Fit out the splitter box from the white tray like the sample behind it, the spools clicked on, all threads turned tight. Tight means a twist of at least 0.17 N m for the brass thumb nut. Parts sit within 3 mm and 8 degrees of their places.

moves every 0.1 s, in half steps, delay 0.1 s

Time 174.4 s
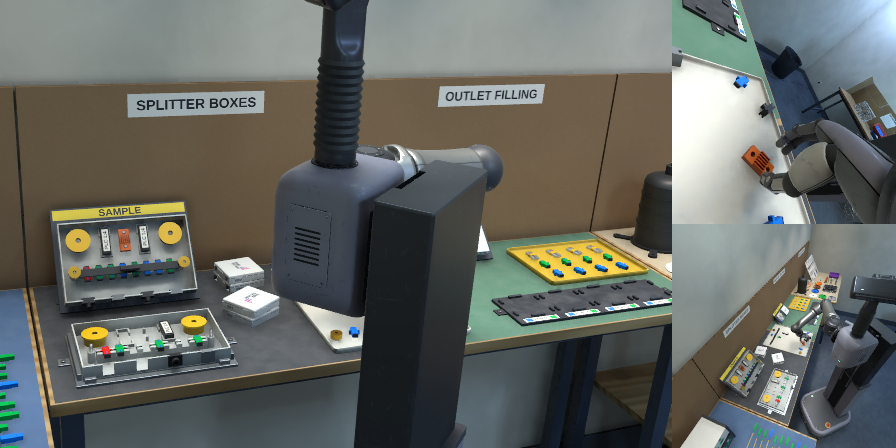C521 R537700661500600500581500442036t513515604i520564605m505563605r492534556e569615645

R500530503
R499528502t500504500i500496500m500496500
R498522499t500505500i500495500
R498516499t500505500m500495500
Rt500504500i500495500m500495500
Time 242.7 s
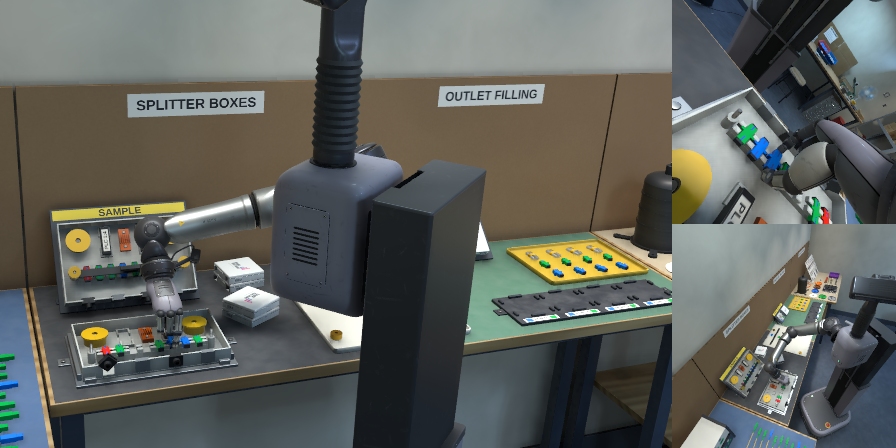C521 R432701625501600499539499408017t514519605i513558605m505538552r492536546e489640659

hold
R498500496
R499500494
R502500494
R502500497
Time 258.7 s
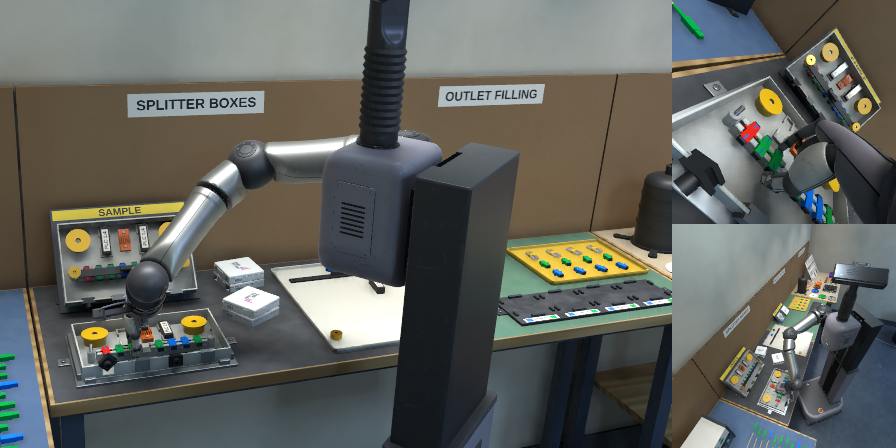C521 R415703619500600502464499593023t513515605i513563606m506538553r492535547e466620645

Rm500499506r500499505
R502486501m500500505r500499505
R502464501r500500504
R512438514500494500500m500500502
R528420535500486500500
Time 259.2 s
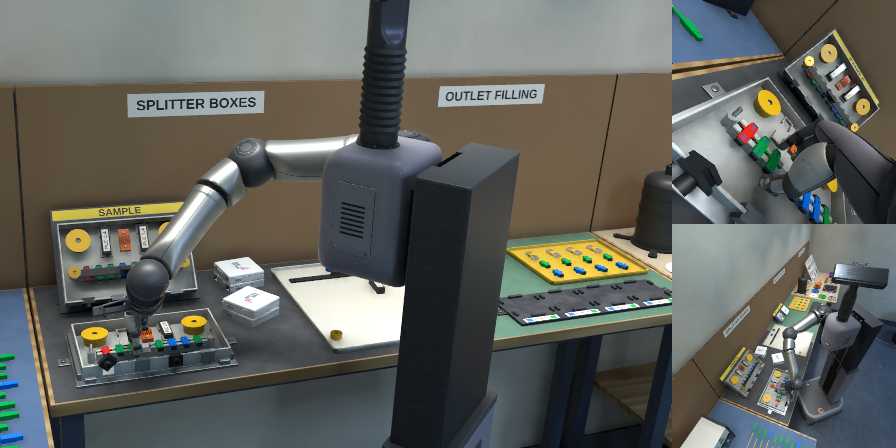C521 R415700619500600502464499593026t513513605i513565606m506537561r492534554e466616647

R552424567500476500500t500497500i500503500m500500501r500500501
R573446594500466500500
R589470612501460498500
R599488620500456497500e590446631
R599494623500454497500e608454627
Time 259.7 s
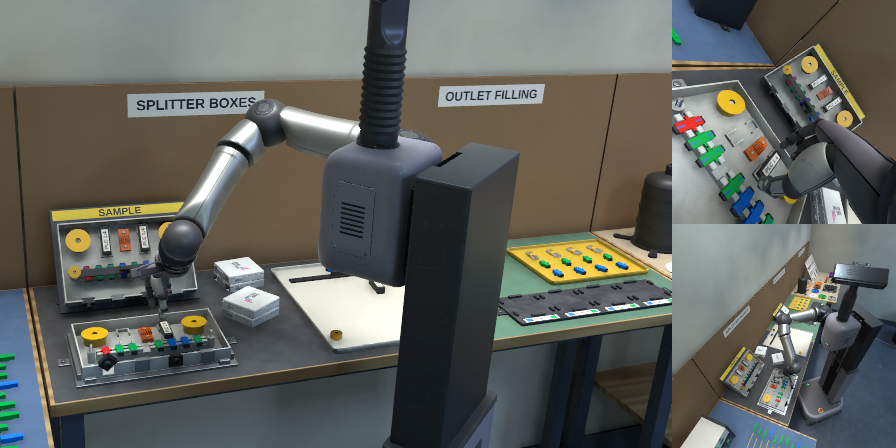C521 R428688636499600502444498583030t513510605i513568606m505537562r492534556e477600671

R598498624500452497500e628460622
R589498630500452497500
R575500637498454499500
R570500640498454499500
R578498636498456499500
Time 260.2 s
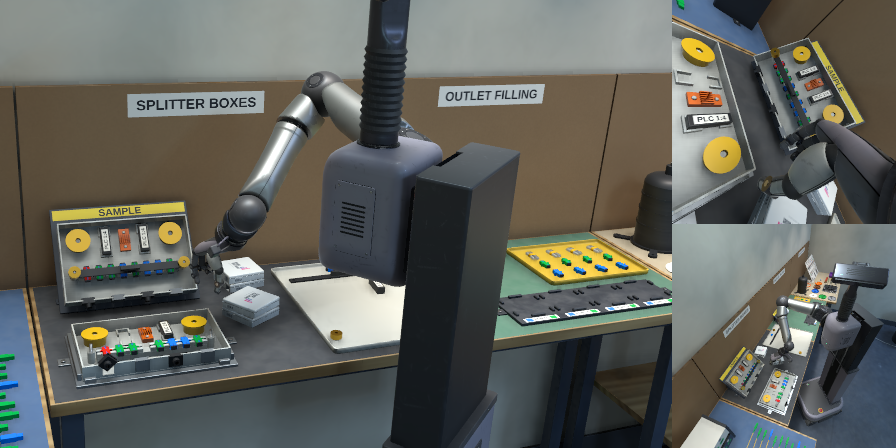C521 R447688665500600501419499559030t513510605i513568605m505537562r492534556e507592693

R589498622501458498500e675490540
R599498604500462500500
R597500580500464500500
R591500562498468499500
R585502557498470499500
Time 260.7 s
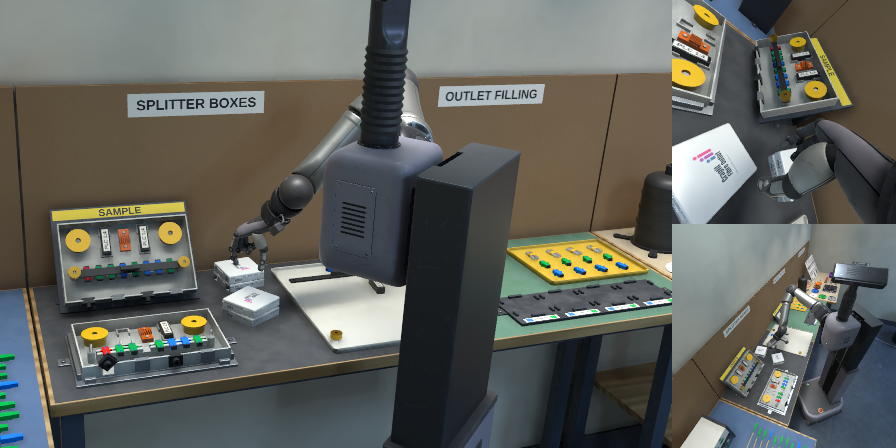C521 R466687689500600501405499532030t513510605i513568605m505537562r492534556e541590697

R582500568500468497500
R583500585501466498500
R587500600501462498500
R590500608498460499500
R592500609498458499500e519502495
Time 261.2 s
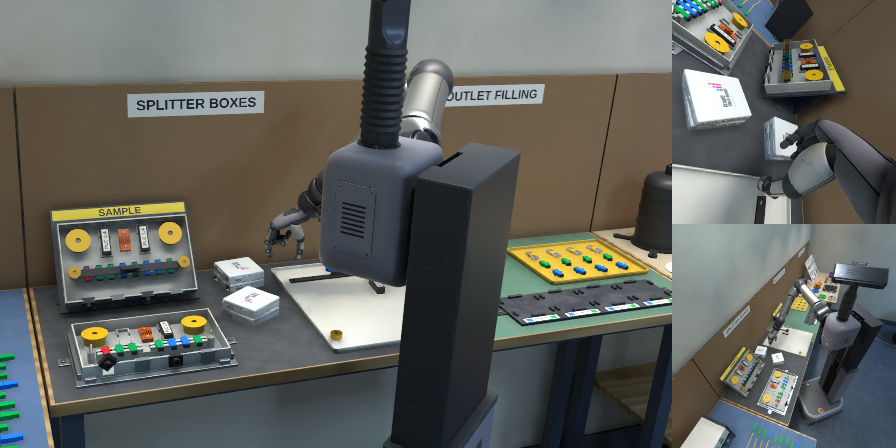C521 R484688706499600501400499507030t513510605i513568605m505537562r492534556e553586694

R592502609500458497500e499510504
R589506610500458497500e479520514
R578520601500462500500e475544521
R564540584500468500500
R548552559500478500500
